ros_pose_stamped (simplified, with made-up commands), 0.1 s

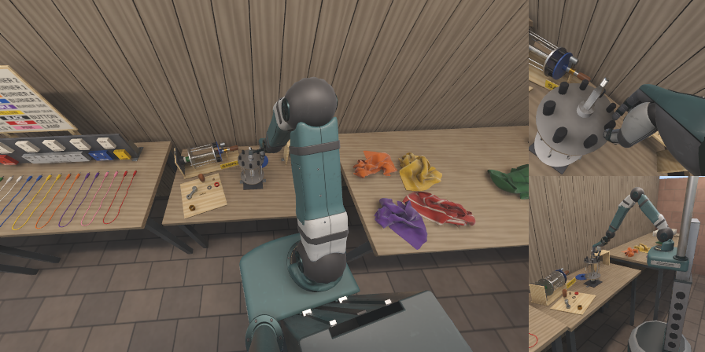R 612 4 240, 6 10 -99, 98 -17 5, 12, tips 15 28 124, 15 66 126, 7 44 73. Camera 10 154 926, 56 -15 -82, -26 -96 0
pose: {position: {x: 0.6116, y: 0.0040, z: 0.2398}, orientation: {x: -0.762, y: -0.645, z: -0.057, w: 0.018}}
gripper: {position: 0.0116}
thumb: {thumb_x: 0.0151, thumb_y: 0.0281, thumb_z: 0.1242}
index: {index_x: 0.0153, index_y: 0.0655, index_z: 0.1255}
middle: {middle_x: 0.0065, middle_y: 0.0437, middle_z: 0.0725}

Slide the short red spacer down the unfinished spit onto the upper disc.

pose: {position: {x: 0.6026, y: 0.0071, z: 0.2644}, orientation: {x: -0.762, y: -0.645, z: -0.059, w: 0.019}}
gripper: {position: 0.0214}
thumb: {thumb_x: 0.0151, thumb_y: 0.0201, thumb_z: 0.1242}
index: {index_x: 0.0153, index_y: 0.0736, index_z: 0.1255}
middle: {middle_x: 0.0063, middle_y: 0.0440, middle_z: 0.0735}
